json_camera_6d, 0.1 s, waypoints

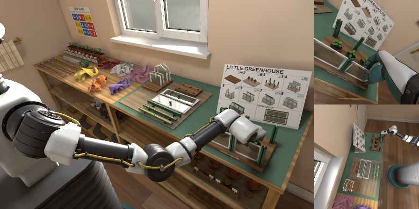R 391 163 849, 20 73 65, 66 -59 46, 5, tips 14 36 124, 23 55 125, 6 56 125, -10 42 56, -22 42 51. Base. Camera 1555, -13 -81 -58
{"arm": {"position": [0.391, 0.163, 0.849], "rotation": [-0.724, -0.334, 0.603, 0.659, -0.593, 0.463], "gripper": 0.005, "thumb": [0.014, 0.036, 0.124], "index": [0.023, 0.055, 0.125], "middle": [0.006, 0.056, 0.125], "ring": [-0.010, 0.042, 0.056], "little": [-0.022, 0.042, 0.051]}, "base": [0.000, 0.000, 0.000]}

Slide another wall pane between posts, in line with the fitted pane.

{"arm": {"position": [0.391, 0.163, 0.848], "rotation": [-0.730, -0.328, 0.599, 0.652, -0.598, 0.467], "gripper": 0.014, "thumb": [0.014, 0.031, 0.124], "index": [0.023, 0.062, 0.125], "middle": [0.006, 0.062, 0.125], "ring": [-0.010, 0.042, 0.059], "little": [-0.022, 0.040, 0.055]}, "base": [0.000, 0.000, -0.001]}
